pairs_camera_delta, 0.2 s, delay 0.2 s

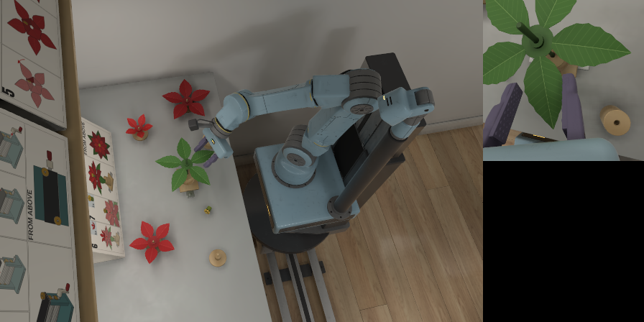R -126 -33 1357, -64 61 46, -51 -79 34, 47. Camera 1337, 8 -43 -90

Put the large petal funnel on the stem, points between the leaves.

position x=-3 y=-33 z=-8
